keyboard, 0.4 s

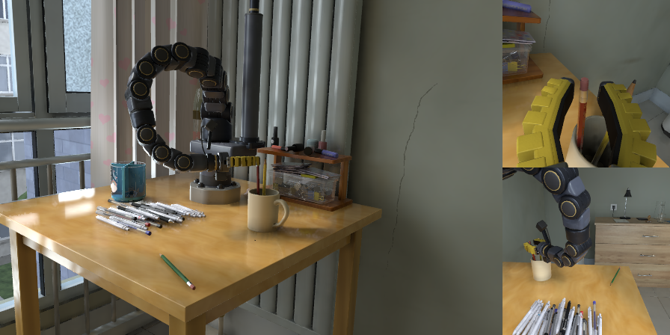R 8 180 1065, 97 -4 24, 23 -14 -96, 22. Camera 347, 1 18 98, 100 -4 0

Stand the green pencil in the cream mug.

> a18 s5 i1 x2
